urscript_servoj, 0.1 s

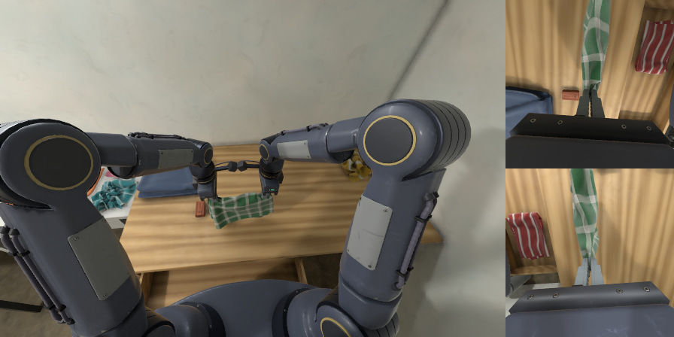R joints -25 32 -10 105 -13 48 -64, 447 -88 1005, 0 9 -100, 100 0 0, 4. L joints -26 33 -10 104 -14 48 -63, 449 88 1004, 0 -7 -100, -100 0 0, 3. Torso joints 584. Base. Head -6 49. Camera 67 -8 1596, 65 -6 -76, -10 -100 0
servoj([-0.4447, 0.5655, -0.1673, 1.8308, -0.2245, 0.8332, -1.1172]) # right
rq_move(245) # right
servoj([-0.4545, 0.5744, -0.1746, 1.8230, -0.2362, 0.8402, -1.1047]) # left
rq_move(248) # left
set_torso([0.584])
set_base([0.000, 0.000, 0.0000])
set_head([-0.0985, 0.8515])

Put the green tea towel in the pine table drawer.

servoj([-0.4473, 0.5630, -0.1675, 1.8339, -0.2262, 0.8330, -1.1157]) # right
rq_move(254) # right
servoj([-0.4561, 0.5708, -0.1758, 1.8273, -0.2375, 0.8390, -1.1021]) # left
rq_move(255) # left
set_base([-0.004, 0.004, 0.0000])
